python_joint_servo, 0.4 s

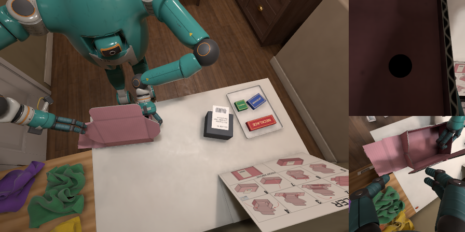R joints 88 78 -57 111 104 -73 -18, 483 -178 172, 10 38 -92, 29 87 40, 75, tips 0 -46 145, 12 46 145, -12 46 146. L joints 96 49 -103 125 13 -84 26, 523 97 35, 82 -3 -57, 4 100 1, 4, tips 0 12 129, 12 -8 129, -12 -9 127. Torso joints 434. Base. Camera 736 158 751, -35 8 -93, 24 97 0
right.servo_j([1.533, 1.364, -0.987, 1.946, 1.820, -1.268, -0.319])
right.gripper.move(0.075)
right.move_thumb(0.000, -0.046, 0.145)
right.move_index(0.012, 0.046, 0.145)
right.move_middle(-0.012, 0.046, 0.146)
left.servo_j([1.682, 0.854, -1.791, 2.176, 0.221, -1.460, 0.448])
left.gripper.move(0.004)
left.move_thumb(0.000, 0.012, 0.129)
left.move_index(0.012, -0.008, 0.129)
left.move_middle(-0.012, -0.009, 0.127)
torso.move(0.434)
base.move(0.000, 0.000, 0.000)

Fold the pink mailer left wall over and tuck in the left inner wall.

right.servo_j([1.477, 1.458, -0.964, 1.906, 1.883, -1.273, -0.462])
right.gripper.move(0.084)
right.move_thumb(0.000, -0.051, 0.146)
right.move_index(0.012, 0.050, 0.147)
right.move_middle(-0.012, 0.050, 0.146)
left.servo_j([1.667, 0.851, -1.795, 2.179, 0.195, -1.473, 0.467])
left.gripper.move(0.000)
left.move_thumb(0.000, -0.005, 0.117)
left.move_index(0.012, 0.004, 0.121)
left.move_middle(-0.012, 0.008, 0.115)
torso.move(0.435)
